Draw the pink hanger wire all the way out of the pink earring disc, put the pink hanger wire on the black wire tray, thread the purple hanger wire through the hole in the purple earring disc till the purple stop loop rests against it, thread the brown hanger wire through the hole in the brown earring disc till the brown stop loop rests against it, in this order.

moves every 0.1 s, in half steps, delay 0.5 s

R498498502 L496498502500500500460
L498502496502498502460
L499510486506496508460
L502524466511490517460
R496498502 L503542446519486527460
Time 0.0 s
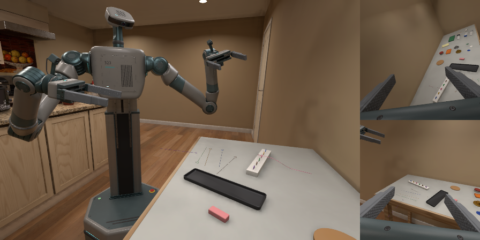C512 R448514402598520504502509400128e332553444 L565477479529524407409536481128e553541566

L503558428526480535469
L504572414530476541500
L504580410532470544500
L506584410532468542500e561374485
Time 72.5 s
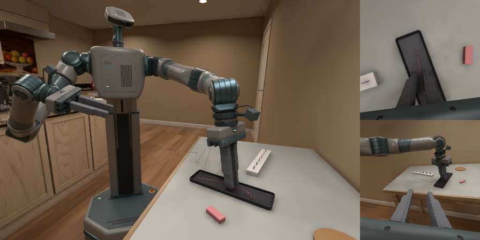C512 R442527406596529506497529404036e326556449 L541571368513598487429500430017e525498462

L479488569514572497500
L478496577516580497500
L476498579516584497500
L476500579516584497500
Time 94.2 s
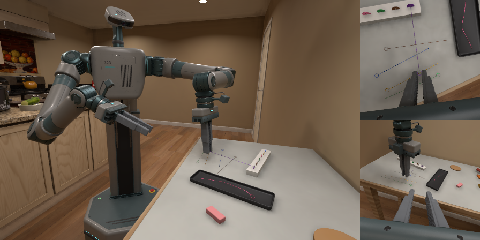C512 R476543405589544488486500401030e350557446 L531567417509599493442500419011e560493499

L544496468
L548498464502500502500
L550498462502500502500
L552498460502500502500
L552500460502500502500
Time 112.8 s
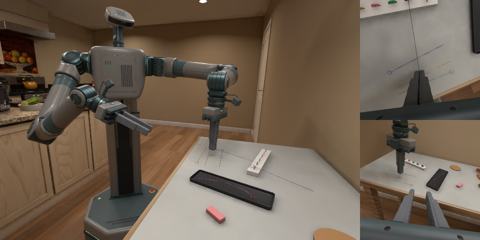C512 R476543405589544488486500401030e350557446 L536567425498600502441500419001e563489505

hold
hold
hold
hold
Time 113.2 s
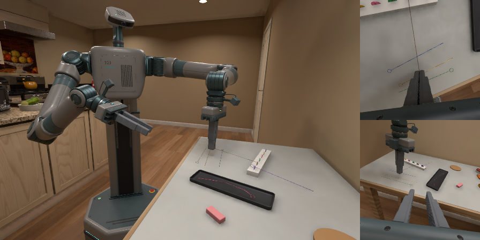C512 R476543405589544488487500401030e350557446 L535566426498600502441500419001e564489505

hold
hold
hold
hold
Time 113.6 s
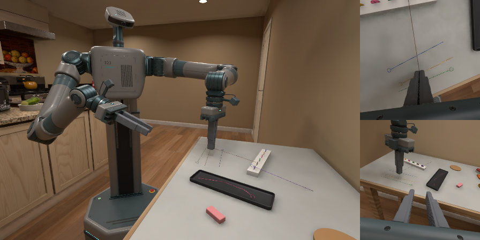C512 R476543405589544488486500401030e350557446 L535567426498600502441500419001e564489505

hold
hold
hold
hold
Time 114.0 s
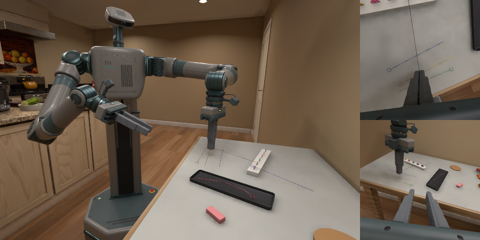C512 R476543405589544488486500401030e350557446 L535567426498600502441500419001e564489505

hold
hold
hold
hold
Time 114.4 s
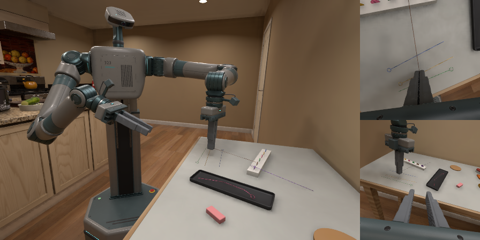C512 R476543405589544488486500401030e350557446 L535567426498600502441500419001e564489505

hold
hold
hold
hold
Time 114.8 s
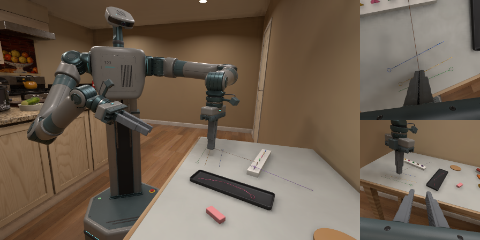C512 R476543405589544488486500401030e350557446 L535567426498600502441500419001e564489505

hold
hold
hold
hold
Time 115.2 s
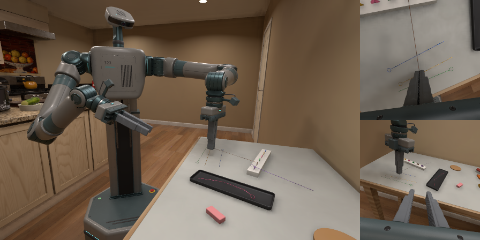C512 R476543405589544488486500401030e350557446 L535567426498600502441500419001e564489505

hold
hold
hold
hold
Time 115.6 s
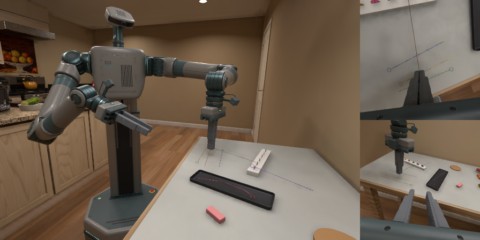C512 R476543405589544488486500401030e350557446 L535567426498600502441500419001e564489505

hold
hold
hold
hold
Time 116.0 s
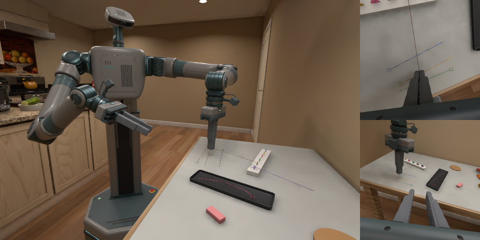C512 R476543405589544488486500401030e350557446 L535567426498600502441500419001e564489505

hold
hold
hold
hold
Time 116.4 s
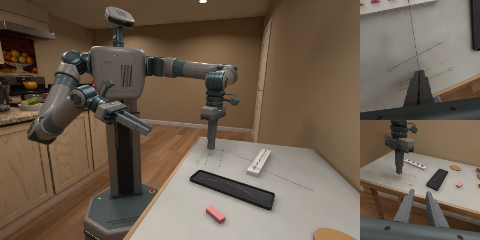C512 R476543405589544488486500401030e350557446 L535567426498600502441500419001e564489505

hold
hold
hold
hold
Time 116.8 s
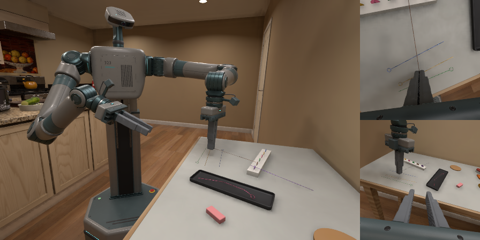C512 R476543405589544488486500401030e350557446 L535567426498600502441500419001e564489505

hold
hold
hold
hold
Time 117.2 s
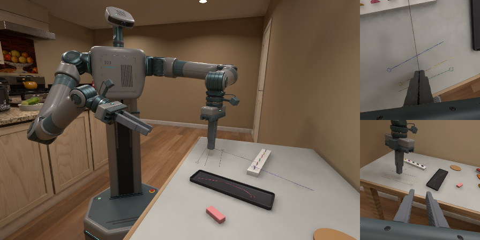C512 R476543405589544488486500401030e350557446 L535567426498600502441500419001e564489505

L498496498
L498496496
hold
L498496498
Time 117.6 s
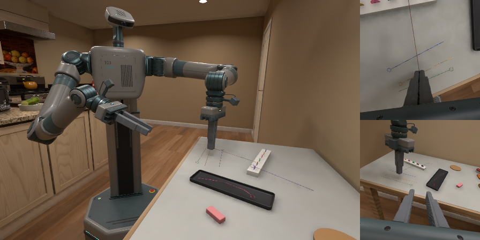C512 R476543405589544488486500401030e350557446 L535567426498600502441500419001e564489505

hold
hold
hold
L500498500
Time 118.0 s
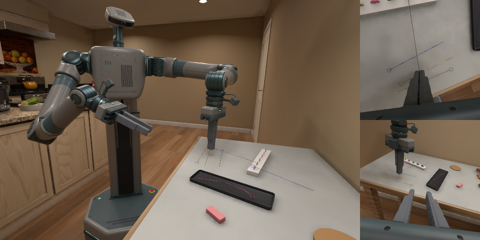C512 R476543405589544488486500401030e350557446 L535566426498600502441500419001e564489505

L504498498
L506498496
L506498496
hold
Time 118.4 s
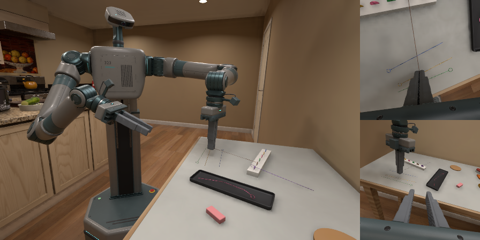C512 R476543405589544488486500401030e350557446 L535566426498600502441500419001e563489505

hold
hold
hold
hold
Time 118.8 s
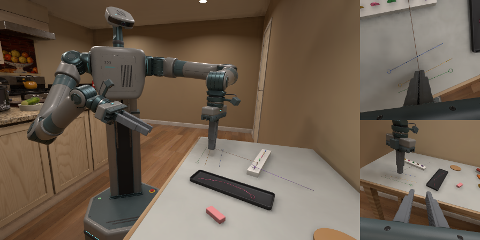C512 R476543405589544488486500401030e350557446 L536566425498600502441500419001e563489504

hold
hold
hold
hold
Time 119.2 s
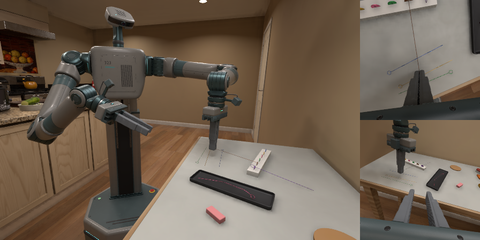C512 R476543405589544488486500401030e350557446 L536566425498600502441500419001e563489504

hold
hold
hold
hold
hold
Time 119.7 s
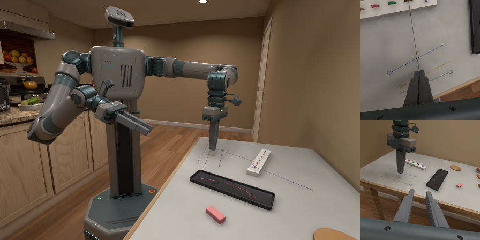C512 R476543405589544488486500401030e350557446 L536566425498600502441500419001e563489504

hold
hold
L508496492
L521496483500500502500
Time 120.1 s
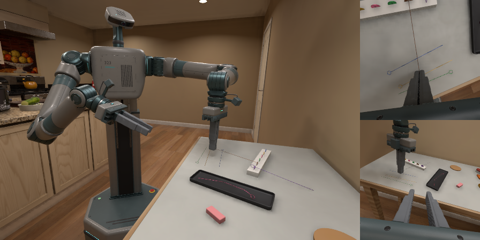C512 R476543405589544488486500401030e350557446 L536566425498600502441500419001e563489504

L535498472
L544498466
L548500462502500502500
L550500462502498502500
L552500460
L552500460500498502500
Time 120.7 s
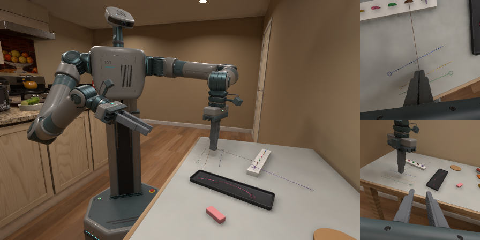C512 R476543405589544488486500401030e350557446 L538566423498600502441500419001e563489503

L552500460
L552502462500500502500
L552502462
L552502462502500502500
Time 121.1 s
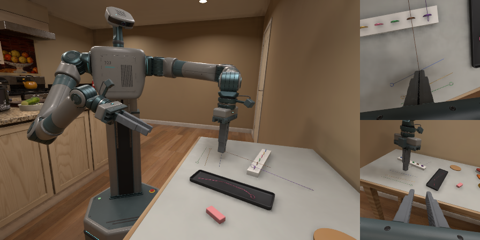C512 R476543405589544488486500401030e350557446 L546567417496600503441500419001e560489499

L546502466
L537502472
L523500483
hold
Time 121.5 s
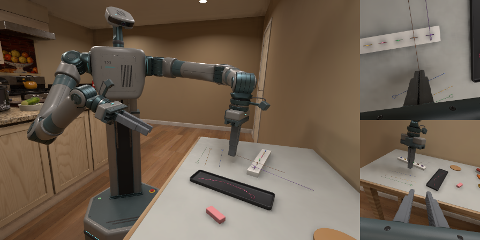C512 R476543405589544488486500401030e350557446 L555567411494600504442500419001e557490493

hold
hold
L498498502
hold
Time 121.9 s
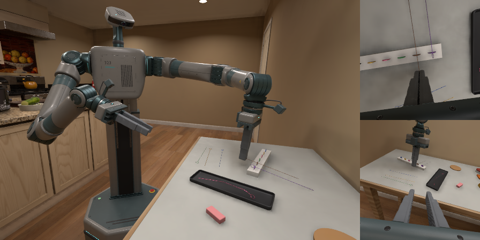C512 R476543405589544488486500401030e350557446 L563568405493600505442500419001e552491486

L498498502
L502498498500498500500
L508500496
L512500493
L514500491
L515500489502500500500
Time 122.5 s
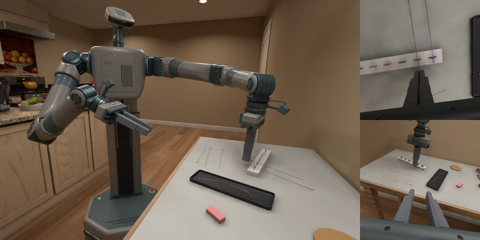C512 R476543405589544488487500401030e350557446 L564568405493600504442500419001e551491485

L515498489
L515498489
L510498490500500500500
L506498494
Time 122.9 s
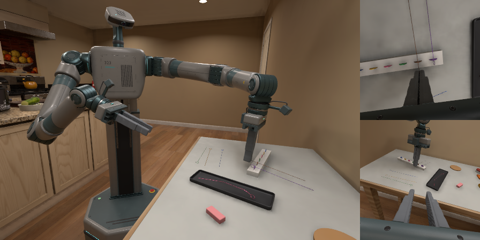C512 R476543405589544488486500401030e350557446 L565569404493600504443500418001e549491483

hold
hold
hold
hold
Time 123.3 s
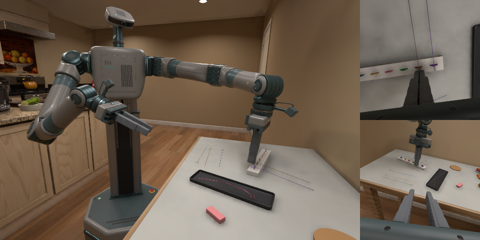C512 R476543405589544488486500401030e350557446 L568569401493600505443500418001e545491478

L498496504
L498496506
hold
hold
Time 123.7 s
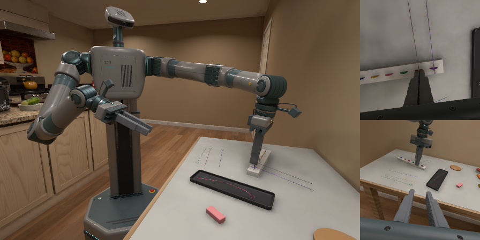C512 R476543405589544488486500401030e350557446 L569569401492600505443500418001e544491477

hold
hold
hold
hold
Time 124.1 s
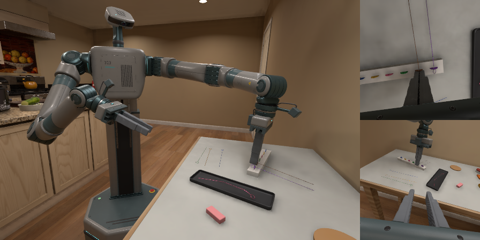C512 R476543405589544488486500401030e350557446 L569569401493600505443500418001e544491477

L496496506
L496496506500500500496
hold
hold
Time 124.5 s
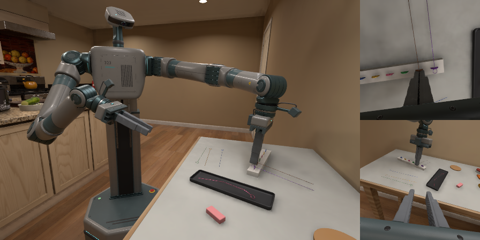C512 R476543405589544488486500401030e350557446 L569569401493600505443500418001e544491477

hold
hold
hold
L496498502500500500517
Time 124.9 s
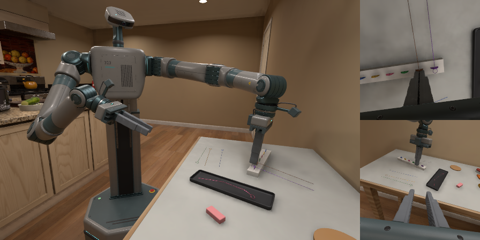C512 R476543405589544488486500401030e350557446 L569569401493600505443500418001e545491478

hold
hold
L496496504
hold
hold
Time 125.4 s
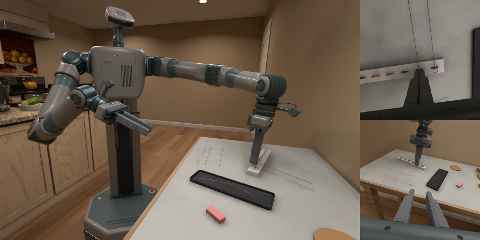C512 R476543405589544488486500401030e350557446 L569569401492600505443500418001e545491478

L496490504
L492478506
L490460508498500498500
L485444513492500496500
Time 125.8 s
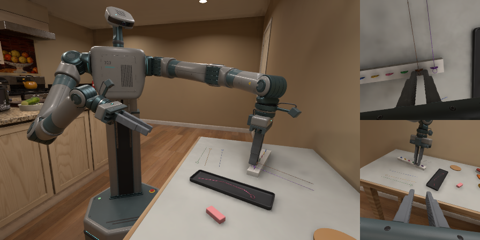C512 R476543405589544488486500401030e350557446 L569569401492600506443500418017e544491477

L481436519486500489500
L477436525479498485500e572464588
L473438529475498481500
L468434533469498479500
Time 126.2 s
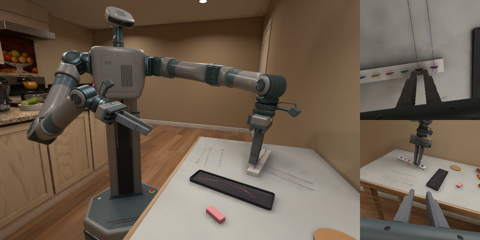C512 R476543405589544488486500401030e350557446 L569568401492600505443500418017e546490479

L464428538467500476500
L464426538465500476500
L464430536467500476500
L471444529473500481500
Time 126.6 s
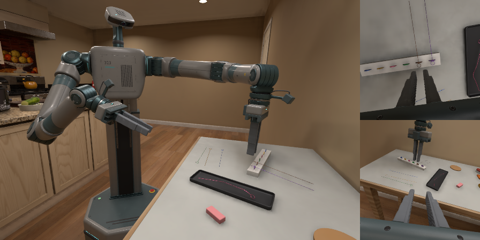C512 R476543405589544488487500401030e350557446 L566559404499600498443498418017e557484492

L477458521479500487500
L485474513
hold
L494492504498500498500
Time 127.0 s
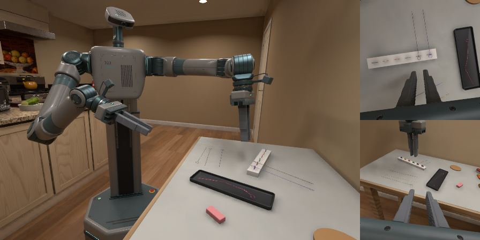C512 R476543405589544488487500401030e350557446 L561548409513597480442491419017e566480509

L496496502
hold
hold
hold
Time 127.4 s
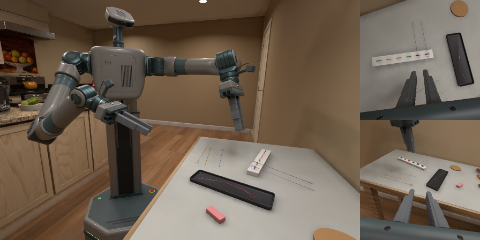C512 R476543405589544488487500401030e350557446 L558542412520593469442486420017e568479515

hold
L498498500
L500498498
hold
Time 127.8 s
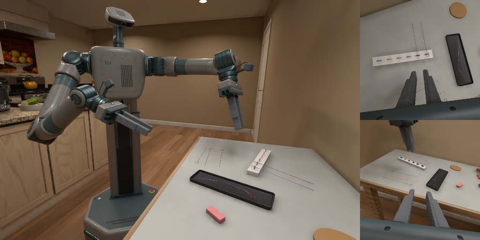C512 R476543405589544488487500401030e350557446 L558542412521593469442486420017e568479515

hold
hold
hold
hold
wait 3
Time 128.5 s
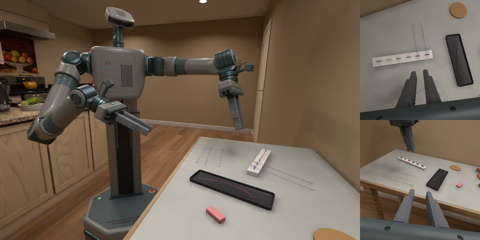C512 R476543405589544488486500401030e350557446 L558542412521593469442486420017e568479515

hold
hold
hold
hold
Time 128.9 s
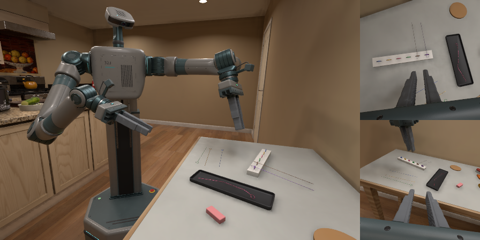C512 R476543405589544488486500401030e350557446 L558542412521593469442486420017e568479515

hold
hold
hold
hold
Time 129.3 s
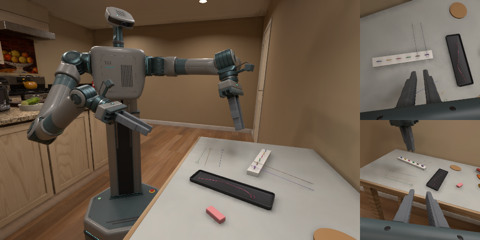C512 R476543405589544488486500401030e350557446 L558542412521593469442486420017e568479515

done
